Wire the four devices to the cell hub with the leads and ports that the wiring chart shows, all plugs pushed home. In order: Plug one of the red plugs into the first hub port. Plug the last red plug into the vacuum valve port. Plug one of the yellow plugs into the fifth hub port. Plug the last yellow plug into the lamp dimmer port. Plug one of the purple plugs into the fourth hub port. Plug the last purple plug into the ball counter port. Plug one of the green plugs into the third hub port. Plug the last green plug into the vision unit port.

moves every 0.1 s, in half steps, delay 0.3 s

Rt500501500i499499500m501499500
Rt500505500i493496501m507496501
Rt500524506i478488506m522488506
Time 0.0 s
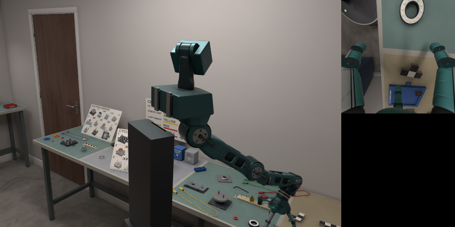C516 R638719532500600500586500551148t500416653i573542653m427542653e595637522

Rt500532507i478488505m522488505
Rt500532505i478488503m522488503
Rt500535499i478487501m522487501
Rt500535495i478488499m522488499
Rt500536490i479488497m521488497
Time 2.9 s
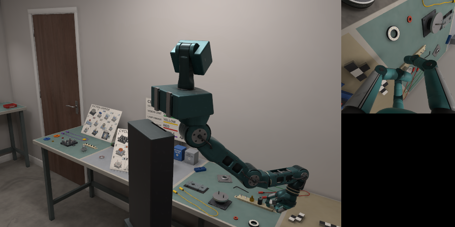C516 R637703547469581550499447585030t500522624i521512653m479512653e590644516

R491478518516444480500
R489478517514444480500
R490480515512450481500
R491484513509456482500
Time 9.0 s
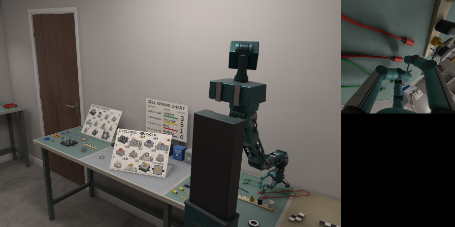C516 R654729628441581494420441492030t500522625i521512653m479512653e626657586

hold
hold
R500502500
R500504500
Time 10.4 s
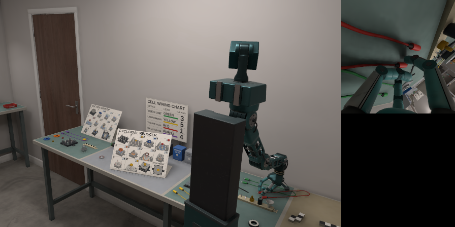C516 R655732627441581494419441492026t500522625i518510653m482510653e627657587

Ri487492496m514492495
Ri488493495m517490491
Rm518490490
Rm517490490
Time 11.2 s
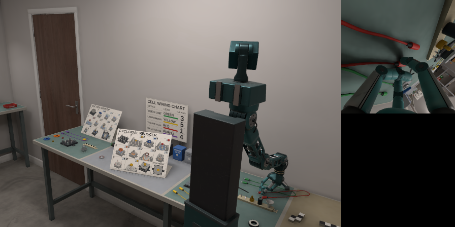C516 R655731627441581494420441492017t500522625i513507656m488507655e627657587

Rm513492492
R498500499
R498494499
R500484500
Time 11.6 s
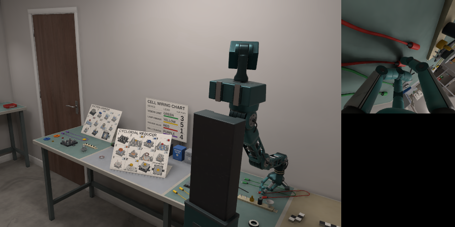C516 R655731628441581494420441492017t500522625i513508656m489506654e627657587

R500476500m503498497
R500472500505504504500m505497495
R500468500512510509500
R502456501518518514500m510494493
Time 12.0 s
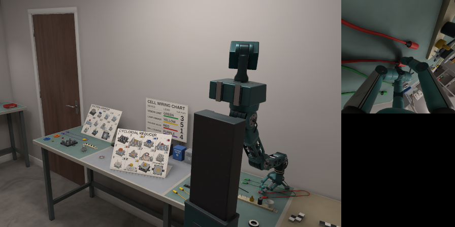C516 R655729628442581494419441492017t500522625i513508656m489506654e626658586

R503442503524522516500m514492492
R507426505530522516500m516491492
R506414507534520517500
R507398509537520514500
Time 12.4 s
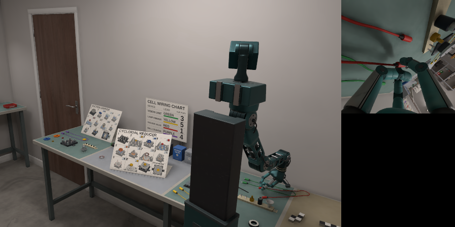C516 R655721628437577508423437494017t500522625i511507655m487507653e626660581

R507386509540520513500
R508376507541518510500
R507368505542514508500
R504362501543512506500
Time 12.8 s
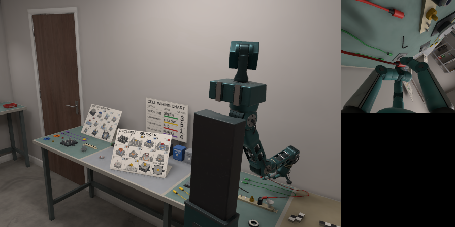C516 R656701631433565536428432488017t500522625i513507656m489506653e626662574

R503358497542512503500
R502356490540512501500
R501356485537512499500
R500358483535512498500
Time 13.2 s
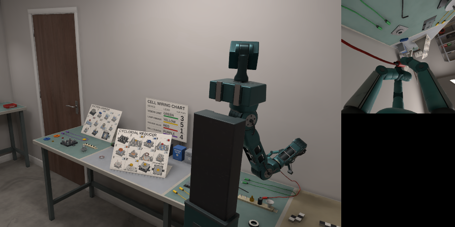C516 R657672632436548561428435475017t500522625i513507656m489506653e627663569

R500358483533512498500
R498360484532512500500
R496362488530512499500
R495362492529512498500
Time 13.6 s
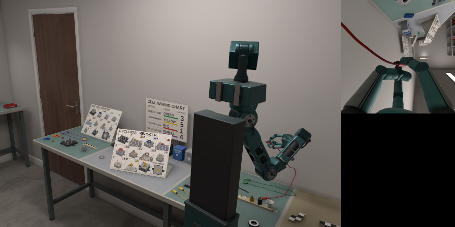C516 R657642629444531576424444467017t500522625i513507656m489506653e633660566

R493360495529512498500
R491362501530512499500
R490362505530512501500
R488362504531512503500
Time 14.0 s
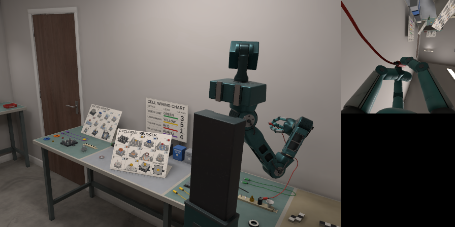C516 R656612627452515586419453463017t500522625i513507656m489506653e643653565

R489362502532512506500
R496370494533512509500
R501376485532514510500
R512384475534518513500
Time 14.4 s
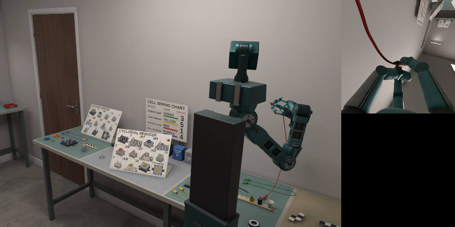C516 R654583627460496592416461462017t500522625i513508656m489506653e655641566

R521392463535520516500
R531404452534522517500
R539414442533522519500
R545424434531524519500
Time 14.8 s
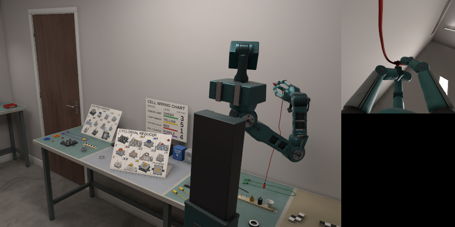C516 R656556624472472592415463463017t500522625i513508656m489506653e663630564

R550434427531524520500
R552448421529524520500
R552456419527524519500
R546466426523522518500
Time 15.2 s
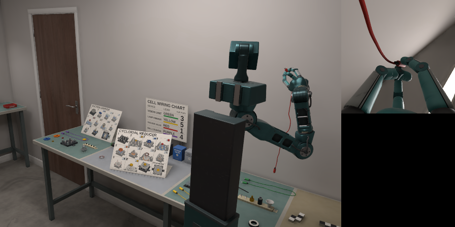C516 R665538611493449586414460469017t500522625i513508656m489506653e666624555

R537474437520518514500
R525484458517512511500
R515488478513506509500
R505494493
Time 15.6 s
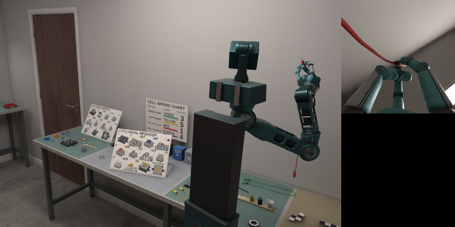C516 R676529594514434574415454475017t500522625i513508656m489506653e667623544

hold
hold
R500500500
hold
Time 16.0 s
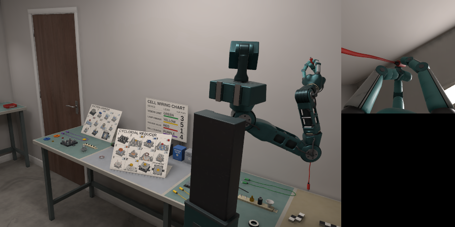C516 R679526589520430568417451474017t500522625i513508656m489506653e667623543

hold
hold
hold
hold
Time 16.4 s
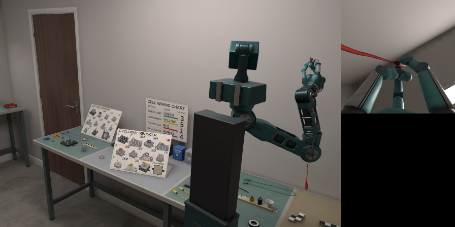C516 R679526589520430568416451474017t500522625i513508656m489506653e667623543

hold
hold
hold
hold
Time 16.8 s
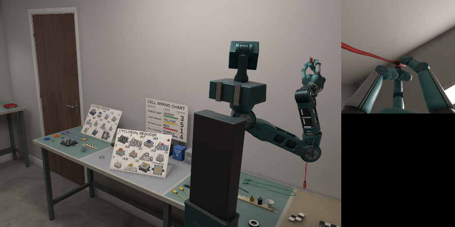C516 R679526589520430568416451474017t500522625i513508656m489506653e667623543

hold
hold
hold
hold
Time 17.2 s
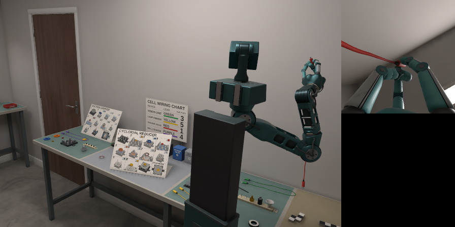C516 R679526589520430568416451474017t500522625i513508656m489506653e667623543

hold
hold
hold
hold
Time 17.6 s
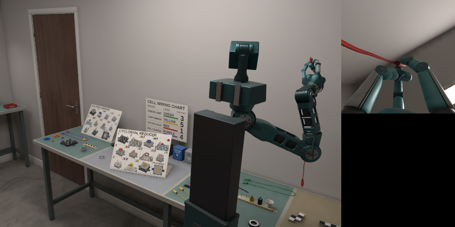C516 R679526589520430568416451474017t500522625i513508656m489506653e667623543

hold
hold
hold
hold
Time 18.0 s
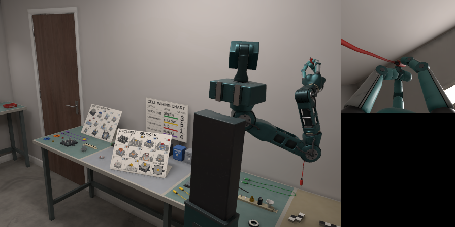C516 R679526589520430568416451474017t500522625i513508656m489506653e667623543

hold
hold
hold
hold
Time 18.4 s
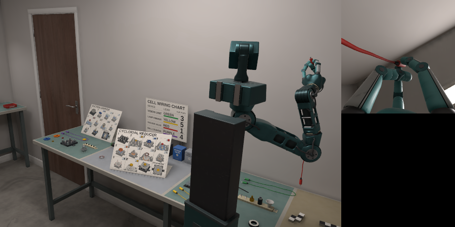C516 R679526589520430568416451474017t500522625i513508656m489506653e667623543

hold
hold
hold
hold
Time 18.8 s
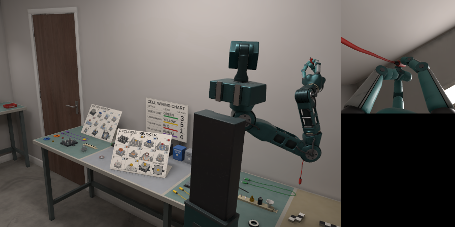C516 R679526589520430568416451474017t500522625i513508656m489506653e667623543

hold
hold
hold
hold
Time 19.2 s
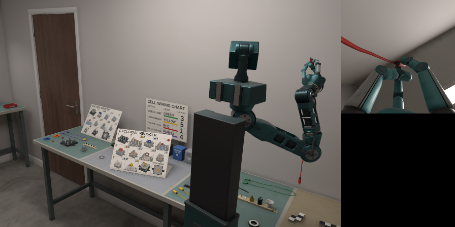C516 R679526589520430568416451474017t500522625i513508656m489506653e667623543

hold
hold
hold
hold
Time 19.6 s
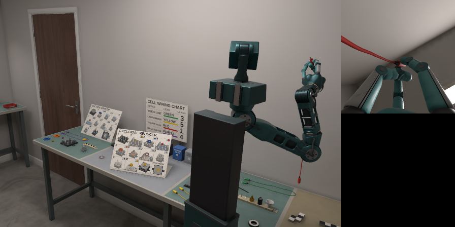C516 R679526589520430568416451474017t500522625i513508656m489506653e667623543

hold
hold
hold
hold
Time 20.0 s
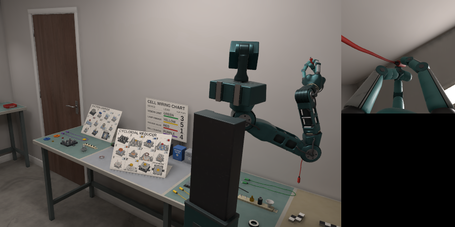C516 R679526589520430568416451474017t500522625i513508656m489506653e667623543

hold
hold
hold
hold
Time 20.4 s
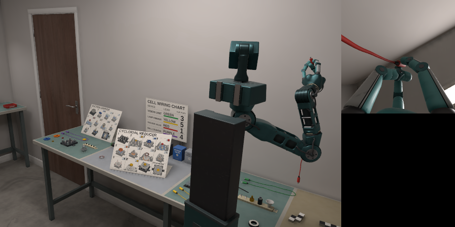C516 R679526589520430568416451474017t500522625i513508656m489506653e667623543

hold
hold
hold
hold
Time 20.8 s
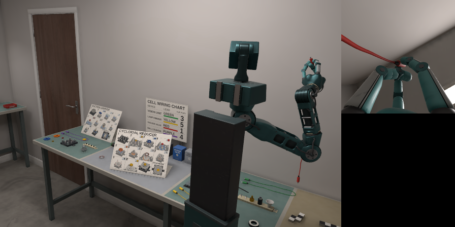C516 R679526589520430568416451474017t500522625i513508656m489506653e667623543

hold
hold
hold
hold
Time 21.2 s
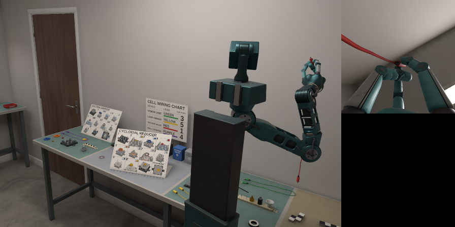C516 R679526589520430568416451474017t500522625i513508656m489506653e667623543

hold
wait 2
B498500504
B494500513
B488500525
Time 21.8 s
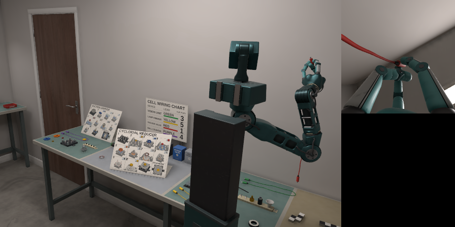C516 R679526589520430568416451474017t500522625i513508656m489506653e667623543

B482499536
B477499546
R493498497 B473499554
R494498498 B469498562
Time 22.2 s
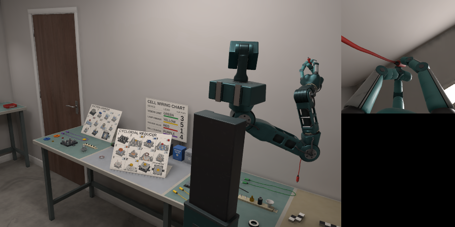C516 R674527593516430569418451470017t500522625i513508656m489506653e663623546

B466498570
B464498574
B463497577
R498500499500498500500 B462497581
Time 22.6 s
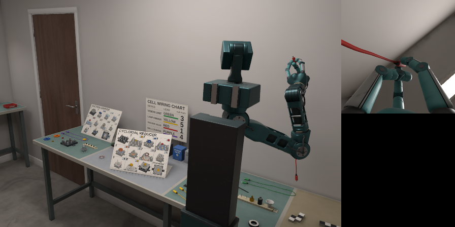C516 R655526600504430571424451456017t500522625i513508656m489506653e652623553

B462497579
B463497577
B465498574
R504500500 B467498568
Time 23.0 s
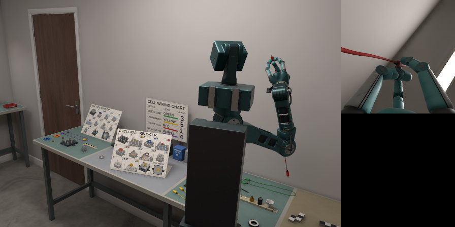C516 R629526604487430570437451439017t500522625i513508656m489506653e637623558

B470498561
B475498554
B480499543
B485499532
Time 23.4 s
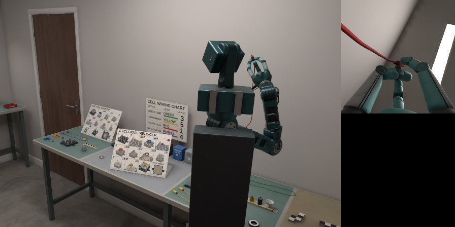C516 R605526602472430566451451428017t500522625i513508656m489506653e623623559

B489499522
R503500503 B495499512
R504500501500502500500 B500499507
B502499511
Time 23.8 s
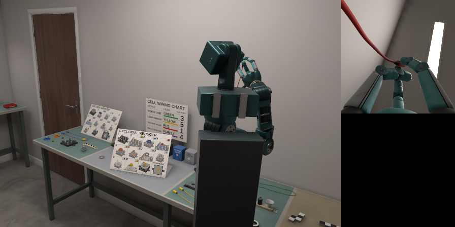C516 R591526598465430562460451422017t500522625i513508656m489506653e616623558

B503500520
B505500528
B506500535
B507500541
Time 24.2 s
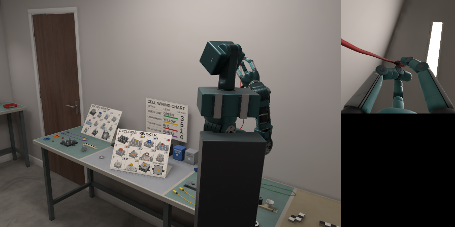C516 R590526599464430561461451422017t500522625i513508656m489506653e614623560

R497500501 B509500548
R497500501 B510500554
B511500561
R497500503500498500500 B512500566
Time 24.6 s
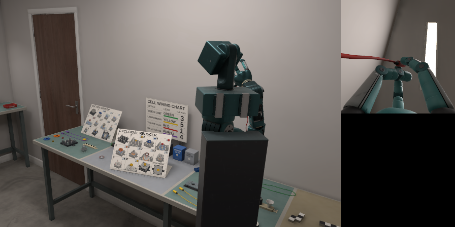C516 R576526606457430557471451418017t500522625i513508656m489506653e606623569

B513500572
B514501578
R498500499 B515501582
B516501584
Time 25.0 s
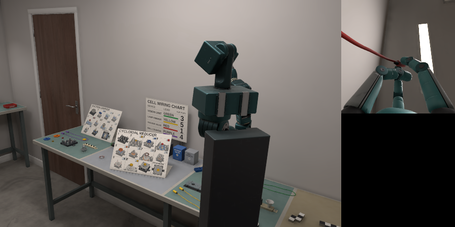C516 R557526612448430549485451414017t500522625i513508656m489506653e590623582

B516501586
B516501589
B516501591
B516501591
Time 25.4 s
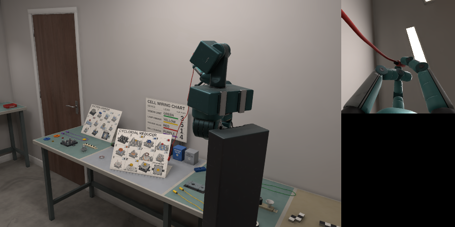C516 R528526615438430536505451413017t500522625i513508656m489506653e566623594

B516501591
B516501589
R499500497 B516501587
B516501584
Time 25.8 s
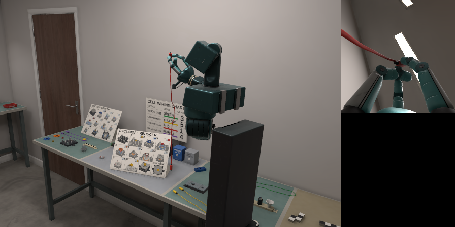C516 R492526610431430517529451418017t500522625i513508656m489506653e539623600

B515501581
B514501577
B513501572
R503498499 B512501566
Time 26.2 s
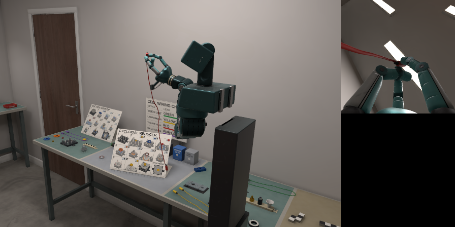C516 R468527600429430502546451426017t500522625i513508656m489506653e512623599

B511501560
B510501553
B509501546
B507500539
